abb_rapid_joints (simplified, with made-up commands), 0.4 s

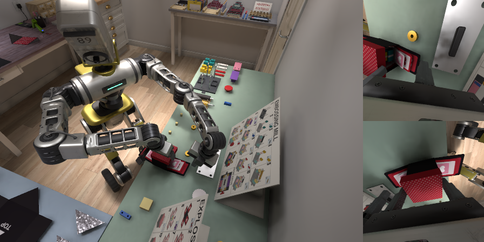R joints 100 21 -98 87 -67 73 -49, 446 2 80, -12 29 -95, -93 -37 0, 86. L joints 89 1 -86 25 -82 103 -42, 560 84 47, -28 -11 -95, 88 36 -30, 0. Torso joints 295. Base. Camera 832 -266 774, -50 48 -72, 67 74 2
T_ROB_R: MoveAbsJ [100.0,21.2,-98.3,87.3,-66.7,73.5,-49.0], v10, fine, tool0;
T_ROB_R: g_MoveTo 86.2;
T_ROB_L: MoveAbsJ [88.7,0.5,-85.5,24.6,-82.0,103.1,-42.3], v10, fine, tool0;
T_ROB_L: g_MoveTo 0.0;
Set_torso [295.4];
Set_base [0.0,0.0,0.0];

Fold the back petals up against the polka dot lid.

T_ROB_R: MoveAbsJ [100.0,21.0,-98.3,87.1,-66.7,73.5,-49.0], v10, fine, tool0;
T_ROB_R: g_MoveTo 83.8;
T_ROB_L: MoveAbsJ [86.0,-2.1,-85.9,18.9,-82.2,101.9,-46.1], v80, fine, tool0;
T_ROB_L: g_MoveTo 0.4;
Set_base [0.1,0.0,0.0];
